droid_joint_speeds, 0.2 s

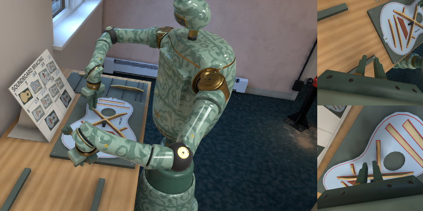R joints 80 45 -98 110 -134 91 100, 416 -197 73, 1 -1 -100, -86 -51 0, 15. L joints 61 44 -47 80 125 -115 1, 524 263 168, -4 -43 -90, -90 -38 23, 22. Torso joints 387. Base. Camera 647 1027 940, -37 -75 -55, -93 34 15

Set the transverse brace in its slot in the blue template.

[0.00, 0.86, -0.17, 0.69, -0.09, -0.18, -0.54, 0.86, 0.00, 0.00, 0.00, 0.00, 0.00, 0.00, 0.00, 0.80, 0.000, 0.000, 0.000, 0.00]
